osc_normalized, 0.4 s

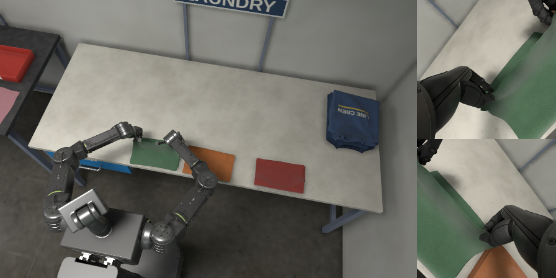R 602 -99 894, -23 -4 -97, 96 17 -23, 1, tips 12 32 104, 14 47 105, 4 45 105, -11 40 102, -23 42 92. L 601 98 895, -22 4 -97, -96 16 23, 0, tips 14 -31 105, 19 -44 106, 3 -42 104, -11 -38 103, -24 -40 92. Base. Camera -109 -393 2467, 45 6 -89, 18 -98 2

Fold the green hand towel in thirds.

[0.084, 0.002, -0.127, -0.025, 0.114, 0.000, 1.00, 0.000, 0.000, 0.000, 0.000, 0.000, 0.000, 0.000, 0.000, 0.000, 0.000, 0.000, 0.000, 0.000, 0.000, 0.000, 0.078, 0.004, -0.132, 0.015, 0.108, 0.001, 1.00, 0.000, 0.000, 0.000, 0.000, 0.000, 0.000, 0.000, 0.000, 0.000, 0.000, 0.000, 0.000, 0.000, 0.000, 0.000, 0.000, 0.000, 0.000]
